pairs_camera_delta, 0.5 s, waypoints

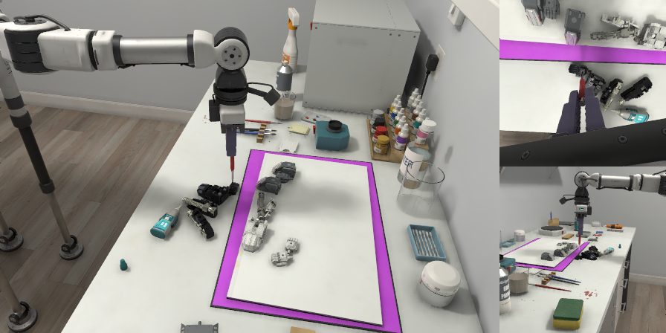R -41 -40 863, -3 80 60, 12 60 -79, 8. Camera 611, 3 -80 -60

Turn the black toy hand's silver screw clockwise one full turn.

position x=+0 y=+3 z=+3 rotation rx=-0.6 ry=+13.5 rz=+9.8 grip=-8
